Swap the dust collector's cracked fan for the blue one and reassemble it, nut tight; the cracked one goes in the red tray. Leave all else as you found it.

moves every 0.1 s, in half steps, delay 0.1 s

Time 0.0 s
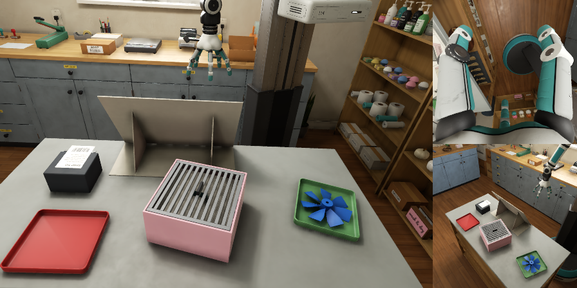C534 R497594525500600500591500540158t500410647i585472647m553573647r447573647l415472647e540440539

R503498500
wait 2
Re507502502
Re511504504
R503496500e514504504
Re514506504
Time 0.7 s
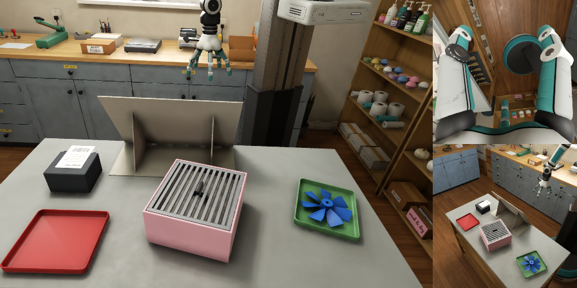C534 R497595525500600499591500540158t500410647i585472647m553573647r447573647l415472647e541441539

Re515508505
Re518510505
Re521512506
Re522514507
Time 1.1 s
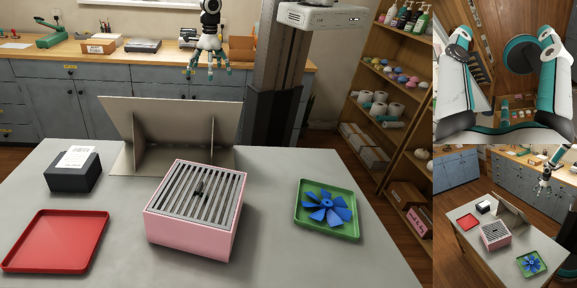C534 R497594525500600499591500540158t500410647i585472647m553573647r447573647l415472647e545443540

Re525514507
Re526516509
Re528518507
Re528518507
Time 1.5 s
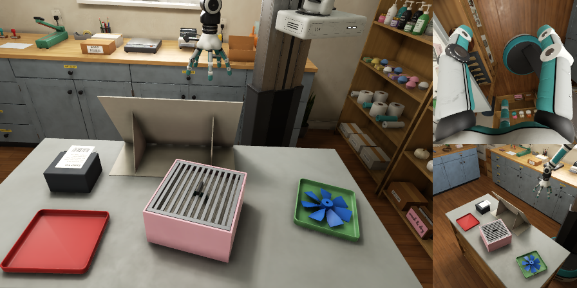C534 R497594525500600499591500540158t500410647i585472647m553573647r447573647l415472647e550446542

Re526520509
Re526520509
Re526522509
Re526522509
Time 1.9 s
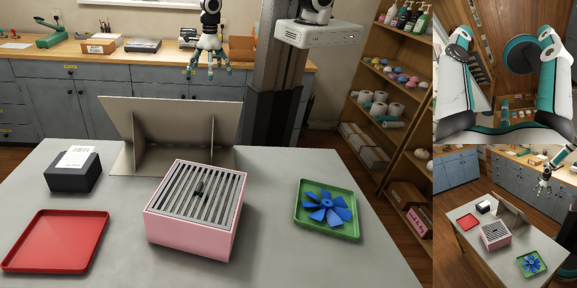C534 R497594525500600499591500540158t500410647i585472647m553573647r447573647l415472647e556450544

Re526524509
Re526524509
Re526524509
Re525526507
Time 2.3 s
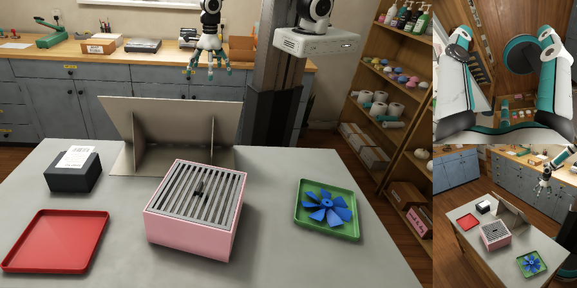C534 R497594525500600499591500540158t500410647i585472647m553573647r447573647l415472647e562456545

Re525526507
Re522524507
R503500500e518522505
Re514518504
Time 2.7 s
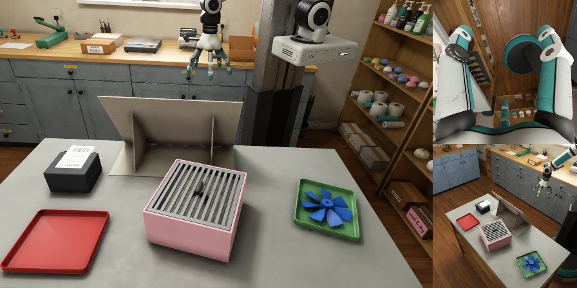C534 R497594525500600499591500540158t500410647i585472647m553573647r447573647l415472647e568461547

Re511514504
hold
Re504508502
R501502499
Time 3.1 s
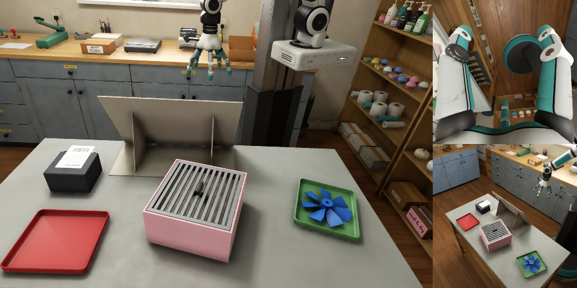C534 R497594525500600499591500540158t500410647i585472647m553573647r447573647l415472647e570464548

hold
hold
hold
hold
B500496499
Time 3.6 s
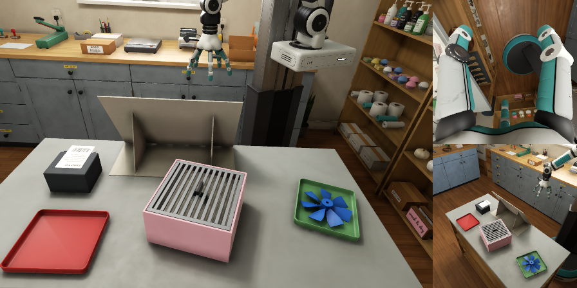C534 R497594525500600500591500540158t500410647i585472647m553573647r447573647l415472647e570465548

B499491497
B498485495
B498479494
B497473492
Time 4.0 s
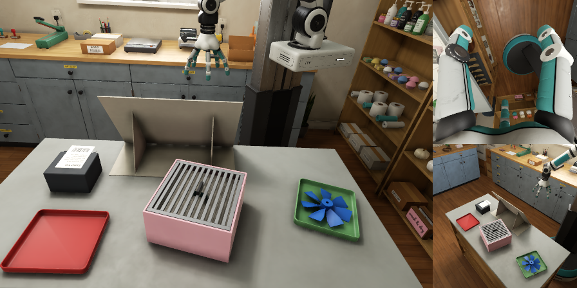C534 R494594525500600499592500540158t500410647i585472647m553573647r447573647l415472647e567465547

R499500499 B497468490
B496464489
B496460487
B495456486
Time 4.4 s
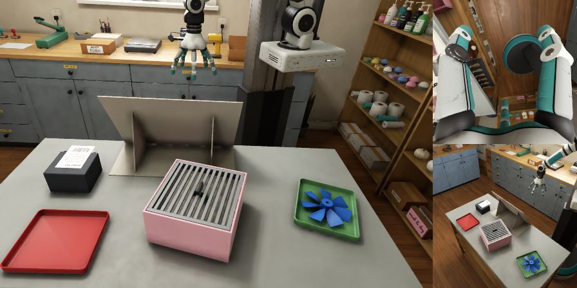C534 R479594524500600499593500537158t500410647i585472647m553573647r447573647l415472647e553465544

B495452485
B494448484
B494446483
B494444483
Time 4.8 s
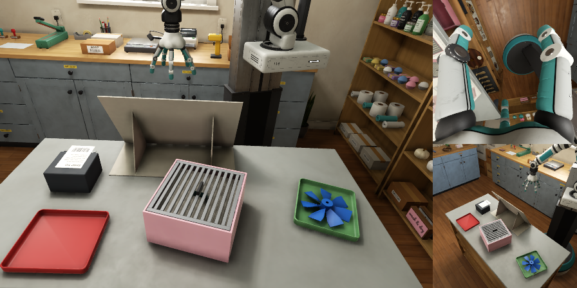C534 R457594524500600499595500533158t500410647i585472647m553573647r447573647l415472647e532465540

B494443482
B494442482
B493441482
B493441482
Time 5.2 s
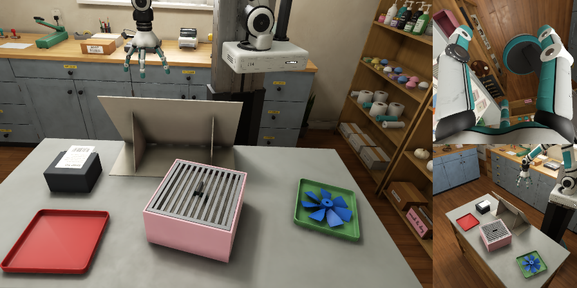C534 R430594524500600499596500527158t500410647i585472647m553573647r447573647l415472647e506465536

B494442482
B494444482
B494446483
B494448484
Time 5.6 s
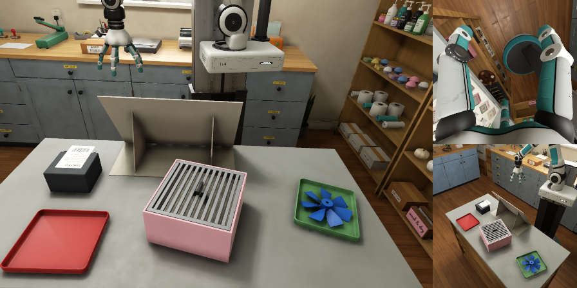C534 R403594526500600499598500522158t500410647i585472647m553573647r447573647l415472647e479465534

B495451485
B495454486
B495458487
B496463488
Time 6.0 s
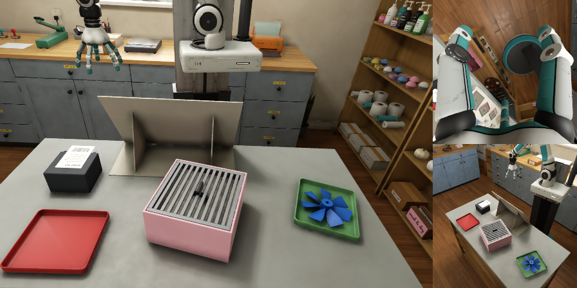C534 R380594529500600499598500517158t500410647i585472647m553573647r447573647l415472647e457465533

B497468490
B497472491
B498477493
B498483495
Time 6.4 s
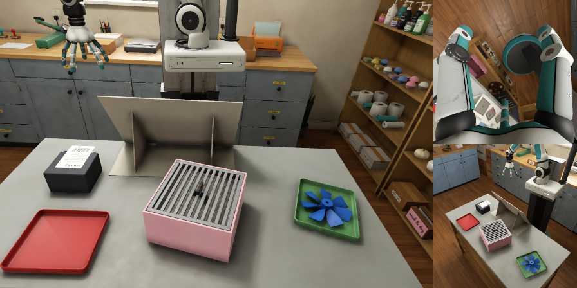C534 R365594532500600499599500514158t500410647i585472647m553573647r447573647l415472647e442465534

B499489497
hold
hold
hold
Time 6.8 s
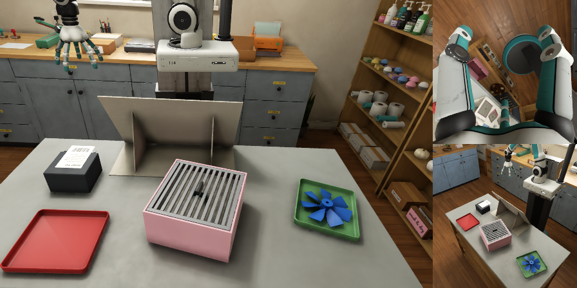C534 R359594533500600499599500513158t500410647i585472647m553573647r447573647l415472647e436465534

hold
hold
R502500487500496500500t500502500i498501500m499498500r501498500l502501500
R506498473500494500500t500506500i494502500m497495500r503495500l506502500
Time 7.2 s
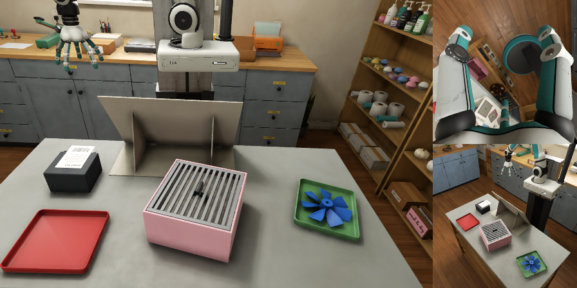C534 R359594533500600499599500513158t500410647i585472647m553573647r447573647l415472647e436465534

R512498450500488500500t500509500i492503500m495493500r505493500l508503500
R514498426500482500500t500510500i491503500m494492500r506492500l509503500
R516498406500474500500t500509500i490503500m494492500r506492500l510503500
R516498395500468500500t500507500i490503500m494492500r506492500l510503500
